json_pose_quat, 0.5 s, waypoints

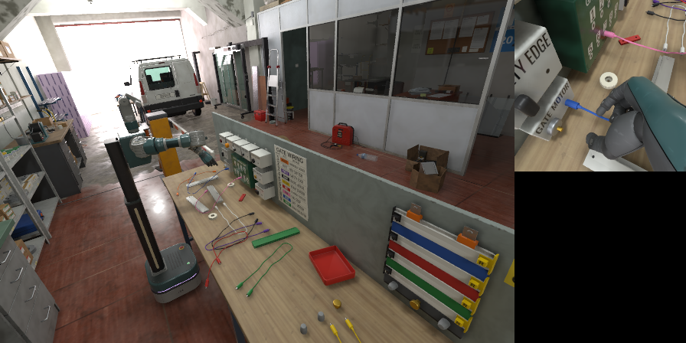R 536 -60 1006, 53 19 -82, 7 -98 -18, 16, tips 15 25 124, 15 69 125, 6 44 74, -10 40 66, -21 39 59. Base. Camera -1 -1808 1763, 41 80 -44, 86 -50 -11
{"arm": {"position": [0.536, -0.060, 1.006], "rotation": [0.099, -0.955, -0.009, -0.280], "gripper": 0.016, "thumb": [0.015, 0.025, 0.124], "index": [0.015, 0.069, 0.125], "middle": [0.006, 0.044, 0.074], "ring": [-0.010, 0.040, 0.066], "little": [-0.021, 0.039, 0.059]}, "base": [0.000, 0.000, 0.000]}

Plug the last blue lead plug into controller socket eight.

{"arm": {"position": [0.454, 0.077, 0.988], "rotation": [0.101, -0.929, -0.185, -0.305], "ring": [-0.010, 0.041, 0.065]}}
